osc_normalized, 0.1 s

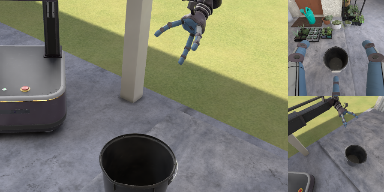R 724 620 744, 59 -61 -53, -81 -41 -42, 142, tips 0 -82 147, 71 41 147, -71 41 147. Camera 1841 249 1312, -81 20 -55, 18 98 9

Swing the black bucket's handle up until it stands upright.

[0.000, 0.001, -0.071, 0.007, 0.007, 0.000, -1.00, 0.000, 0.000, 0.000, 0.000, 0.000, 0.000, 0.000, 0.000, 0.000]
